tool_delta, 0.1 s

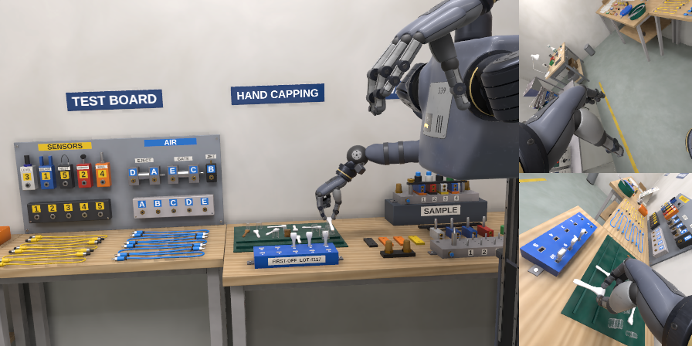R 215 410 1520, 1 100 0, -100 1 -5, 6, tips 15 30 125, 16 59 126, 7 44 65, -9 40 57, -21 40 52. L 213 20 635, 0 100 0, 100 0 2, 96, tips 15 12 123, 21 -106 124, 4 -106 125, -13 -107 122, -28 -104 102. Base. Camera 505, -1 17 99, 100 4 0

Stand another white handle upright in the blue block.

R538519470500481500494t501513497i502488496m500501498r499501499l500501499 L500500500500500500500 B500500500
